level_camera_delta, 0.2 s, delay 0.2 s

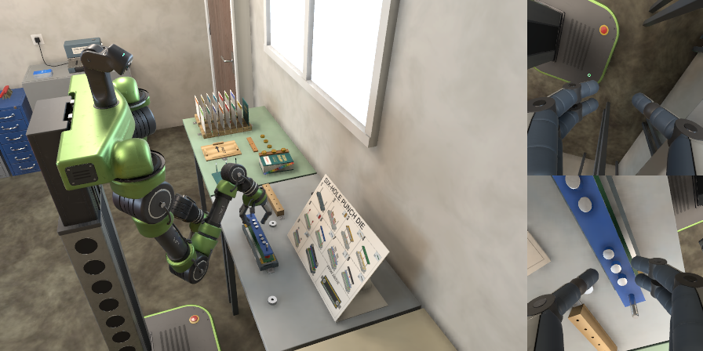R -56 1024 1162, -1 100 1, -100 -1 0, 39, tips 0 -28 145, 12 26 147, -12 30 147. L -267 1138 1156, 0 100 0, 81 0 59, 38, tips 0 28 146, 12 -27 147, -12 -27 147. Base. Camera 1935, -1 57 82, 100 2 0

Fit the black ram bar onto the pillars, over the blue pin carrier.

R500484500500500500498t500500500i500500500m500496500 L500500500500500500499t500500500i500500500m500500500 B500500500
